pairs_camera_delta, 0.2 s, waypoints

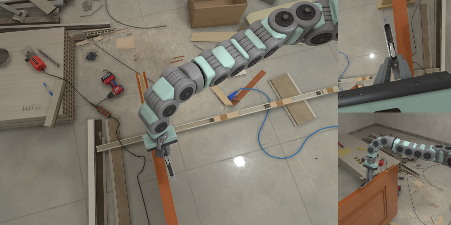R -19 158 863, 11 56 82, -94 32 -9, 20. Base. Camera 1797, 1 -27 -96

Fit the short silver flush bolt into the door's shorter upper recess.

position x=+0 y=-1 z=+0 rotation rx=-0.5 ry=+0.0 rz=+0.0 grip=-20 | base forward=-28 left=-40 turn_left=-1.0
